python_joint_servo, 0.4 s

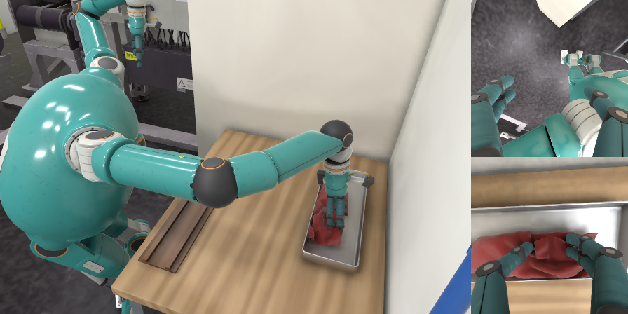R joints 114 77 -82 73 -88 84 -33, 634 -412 926, 16 -12 -98, -58 -82 0, 50, tips 0 -34 146, 12 33 147, -12 33 147. L joints 103 128 -27 133 -30 113 -39, 197 327 1101, -10 -1 -99, -1 -100 1, 106, tips 0 62 145, 12 -61 146, -12 -61 146. Torso joints 385. Base. Camera 209 -950 1583, 21 77 -60, 97 -26 1
right.servo_j([1.981, 1.344, -1.437, 1.270, -1.538, 1.463, -0.580])
right.gripper.move(0.050)
right.move_thumb(0.000, -0.034, 0.146)
right.move_index(0.012, 0.033, 0.147)
right.move_middle(-0.012, 0.033, 0.147)
left.servo_j([1.798, 2.241, -0.478, 2.329, -0.524, 1.964, -0.680])
left.gripper.move(0.106)
left.move_thumb(0.000, 0.062, 0.145)
left.move_index(0.012, -0.061, 0.146)
left.move_middle(-0.012, -0.061, 0.146)
torso.move(0.385)
base.move(0.000, 0.000, 0.000)

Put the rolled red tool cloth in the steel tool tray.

right.servo_j([1.972, 1.340, -1.438, 1.267, -1.539, 1.453, -0.580])
right.gripper.move(0.048)
right.move_thumb(0.000, -0.032, 0.146)
right.move_index(0.012, 0.031, 0.147)
left.servo_j([1.797, 2.239, -0.478, 2.329, -0.524, 1.964, -0.679])
left.gripper.move(0.107)
left.move_thumb(0.000, 0.063, 0.145)
left.move_index(0.012, -0.061, 0.147)
